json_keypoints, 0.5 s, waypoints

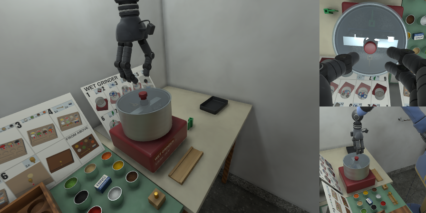R 714 -120 1143, 1 1 -100, -32 95 0, 48, tips 0 -36 176, 15 34 178, -15 34 178. Base. Camera 233 76 1303, 75 -42 -51, -53 -84 -9
{"arm": {"points": [713.0, -120.6, 1262.7, 724.6, -152.1, 1142.6, 702.6, -87.9, 1142.8], "thumb": [0.0, -36.0, 176.3], "index": [15.2, 34.3, 178.0], "middle": [-15.2, 34.3, 178.0]}, "base": [0.0, 0.0, 0.000]}

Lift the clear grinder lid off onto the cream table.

{"arm": {"points": [719.2, -126.7, 1196.5, 731.1, -158.4, 1076.5, 708.5, -94.3, 1076.6], "thumb": [0.0, -36.3, 176.4], "index": [15.2, 34.5, 177.7], "middle": [-15.2, 34.5, 177.7]}, "base": [0.0, -0.1, 0.000]}
